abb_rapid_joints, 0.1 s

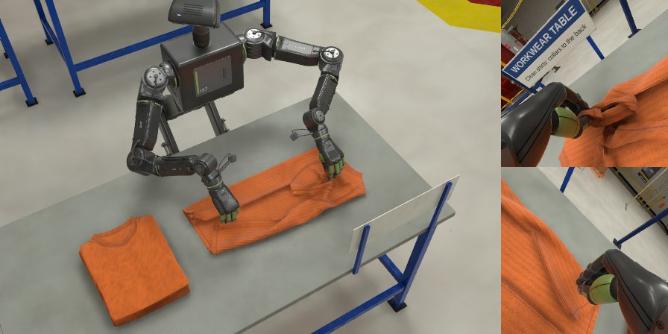R joints 56 35 -42 92 44 -81 27, 595 -203 92, 0 0 -100, 99 17 0, 0, tips 14 43 123, 22 52 126, 4 50 126, -13 51 121, -28 53 109. L joints 86 47 -95 98 -141 55 -111, 619 206 88, 24 -1 -97, -97 1 -24, 0, tips 17 -46 122, 21 -59 126, 4 -54 124, -12 -51 122, -28 -53 109. Torso joints 354. Base. Camera 1625 -700 1721, -56 32 -77, 50 86 -1
T_ROB_R: MoveAbsJ [55.7,35.2,-41.7,92.4,43.6,-81.4,26.5], vmax, fine, tool0;
T_ROB_R: g_MoveTo 0.0;
T_ROB_R: Set_thumb [13.7,43.3,123.3];
T_ROB_R: Set_index [21.6,52.0,125.7];
T_ROB_R: Set_middle [3.5,50.5,125.6];
T_ROB_R: Set_ring [-12.7,50.6,121.2];
T_ROB_R: Set_little [-28.0,53.1,109.4];
T_ROB_L: MoveAbsJ [86.3,46.7,-95.4,97.5,-140.6,54.9,-110.6], vmax, fine, tool0;
T_ROB_L: g_MoveTo 0.0;
T_ROB_L: Set_thumb [16.6,-45.9,121.7];
T_ROB_L: Set_index [21.3,-59.5,126.3];
T_ROB_L: Set_middle [3.6,-53.7,123.7];
T_ROB_L: Set_ring [-12.3,-51.2,122.0];
T_ROB_L: Set_little [-28.0,-53.0,109.2];
Set_torso [353.6];
Set_base [0.0,0.0,0.0];

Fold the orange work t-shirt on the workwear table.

T_ROB_R: MoveAbsJ [55.6,35.7,-41.5,92.3,44.5,-80.9,25.2], vmax, fine, tool0;
T_ROB_R: Set_thumb [14.7,43.3,122.8];
T_ROB_R: Set_index [21.6,51.5,125.2];
T_ROB_R: Set_middle [3.6,50.9,125.4];
T_ROB_R: Set_ring [-12.7,52.6,121.7];
T_ROB_R: Set_little [-28.0,54.7,109.4];
T_ROB_L: MoveAbsJ [86.0,47.1,-95.4,98.2,-141.3,54.8,-110.3], vmax, fine, tool0;
T_ROB_L: Set_thumb [18.4,-65.8,111.7];
T_ROB_L: Set_index [20.5,-41.3,118.8];
T_ROB_L: Set_middle [4.1,-49.5,121.6];
T_ROB_L: Set_ring [-12.3,-52.0,122.0];
T_ROB_L: Set_little [-27.8,-53.4,109.2];
Set_base [-0.2,0.0,0.0];
